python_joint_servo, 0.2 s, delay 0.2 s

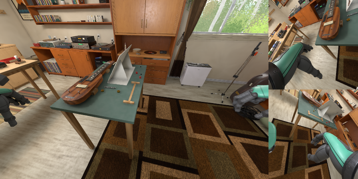R joints 72 109 -61 106 130 -69 -56, 360 -448 1010, 0 2 -100, 64 77 1, 42, tips 15 19 125, 24 75 126, 7 75 126, -10 40 66, -21 39 60. L joints 113 112 -90 133 67 -78 49, 363 451 1010, 1 0 -100, -88 -47 -1, 96, tips 15 12 123, 21 -106 124, 4 -106 125, -13 -107 122, -28 -104 102. Torso joints 225. Base. Head 0 30. Camera 135 -1 1293, 79 0 -61, 0 -100 0
right.servo_j([1.258, 1.901, -1.072, 1.847, 2.265, -1.208, -0.979])
right.gripper.move(0.042)
right.move_thumb(0.015, 0.019, 0.125)
right.move_index(0.024, 0.075, 0.126)
right.move_middle(0.007, 0.075, 0.126)
right.move_ring(-0.010, 0.040, 0.066)
right.move_little(-0.021, 0.039, 0.060)
left.servo_j([1.965, 1.958, -1.579, 2.313, 1.177, -1.368, 0.850])
left.gripper.move(0.096)
left.move_thumb(0.015, 0.012, 0.123)
left.move_index(0.021, -0.106, 0.124)
left.move_middle(0.004, -0.106, 0.125)
left.move_ring(-0.013, -0.107, 0.122)
left.move_little(-0.028, -0.104, 0.102)
torso.move(0.225)
base.move(0.000, 0.000, 0.000)
head.move(0.000, 0.524)

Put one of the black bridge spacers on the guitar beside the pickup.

right.servo_j([1.258, 1.901, -1.071, 1.848, 2.264, -1.208, -0.977])
right.gripper.move(0.041)
right.move_thumb(0.015, 0.018, 0.125)
right.move_little(-0.021, 0.039, 0.059)
left.servo_j([1.965, 1.958, -1.579, 2.311, 1.177, -1.367, 0.849])
base.move(-0.004, -0.073, 0.038)
